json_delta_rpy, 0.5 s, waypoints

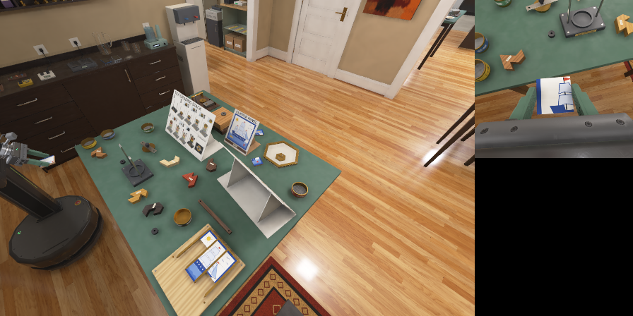R 355 394 1026, 6 60 -80, 100 -9 0, 57. Base. Camera 1450 704 1728, -53 43 -73, 64 77 -1

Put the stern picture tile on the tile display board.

{"arm": {"position": {"x": 0.7, "y": -0.2, "z": 0.0}, "rotation": {"roll": 0.0, "pitch": 0.1, "yaw": 0.0}, "grip": 0.44}, "base": {"forward": 113.2, "left": 12.8, "turn_left": 1.2}}
